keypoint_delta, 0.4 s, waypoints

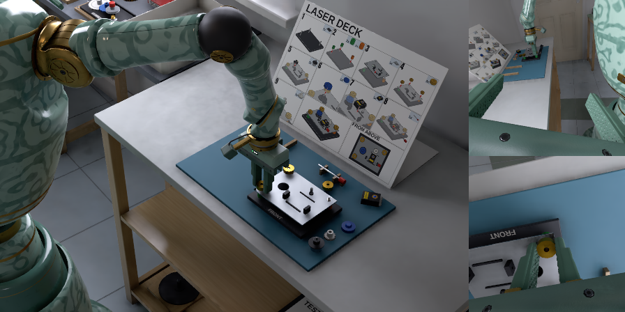R 59 1138 1225, 1 100 1, -69 0 73, 22. L -468 939 1586, 72 22 -66, -68 39 -62, 110. Base. Camera 1195, 0 65 76, 100 0 0

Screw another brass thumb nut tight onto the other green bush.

R499500499465500509531500487 L500500499 B500500500
